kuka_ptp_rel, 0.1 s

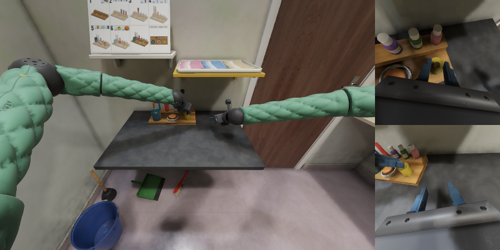R joints 111 50 -126 118 25 -38 -92, 839 -180 87, 79 31 -53, 37 -93 0, 49. L joints 107 28 -117 97 65 -39 -122, 930 0 85, 59 -31 -74, -47 -88 -1, 30. Torso joints 538. Base. Head 0 34. Camera 152 -2 514, 82 0 -57, 0 -100 0

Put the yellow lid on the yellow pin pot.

L: PTP_REL {A1 0.49, A2 0.53, A3 -0.11, A4 0.78, A5 0.08, A6 -0.14, A7 0.10}
L: GRIP(35.2)
